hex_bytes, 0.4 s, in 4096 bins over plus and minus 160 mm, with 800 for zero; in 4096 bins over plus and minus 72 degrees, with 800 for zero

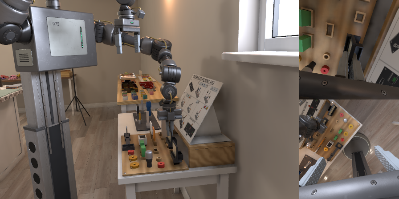R -86 4 1047, 0 100 0, -54 0 -84, 110. L 80 406 1152, 0 100 0, 99 0 12, 6. Base. Camera 512, -1 20 98, 100 4 0

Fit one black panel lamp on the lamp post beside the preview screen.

800800800800800800000A7A7FE51B800800800FFF800800800
